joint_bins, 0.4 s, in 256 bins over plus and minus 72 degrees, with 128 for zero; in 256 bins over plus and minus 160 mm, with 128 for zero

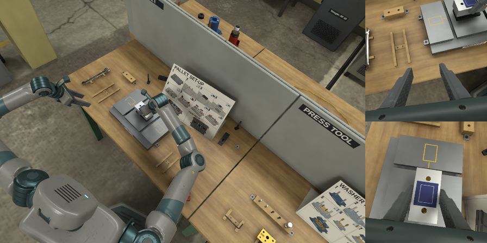R joints 71 6 -61 79 -111 81 -7, 701 136 94, 17 48 -86, 94 -33 0, 56. L joints 52 80 -36 123 -95 76 16, 554 415 183, 48 -23 -85, -42 -91 0, 60. Torso joints 684. Base. Camera 86 -272 1239, 49 13 -86, 42 -90 10

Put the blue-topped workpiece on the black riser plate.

126 128 127 128 127 126 127 91 128 128 128 128 128 128 128 119 128 128 128 128
